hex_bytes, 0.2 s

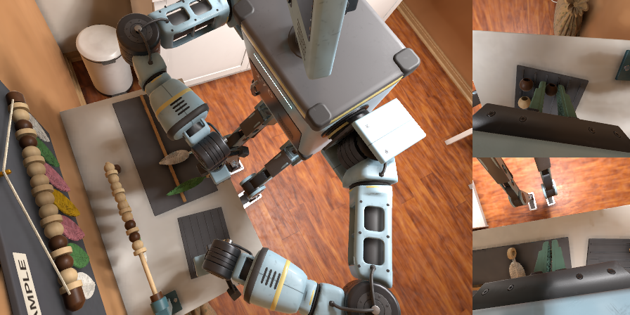R 96 849 285, 17 98 8, 49 -2 -87, 5. L 101 896 27, 2 100 0, -96 2 -28, 23. Base. Camera 919, 17 92 36, 98 -19 0

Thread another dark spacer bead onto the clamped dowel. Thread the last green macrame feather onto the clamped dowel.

83667E7488BC81446CFFF8027FF7D5800800800FFF800800800
